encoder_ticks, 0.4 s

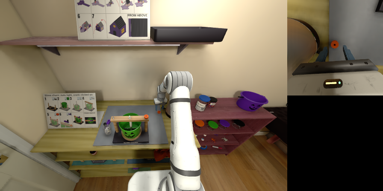R joints 3 43 91 0 46 -11, 652 -33 65, 0 0 -100, -14 99 0, 52. Torso joints 544. Base. Camera 10 146 728, 79 -3 -61, -4 -100 0
2085,2540,3083,2048,2570,1921,52,544,0,0,2048

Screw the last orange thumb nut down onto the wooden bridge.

2087,2574,3090,2048,2529,1919,52,544,0,0,2048
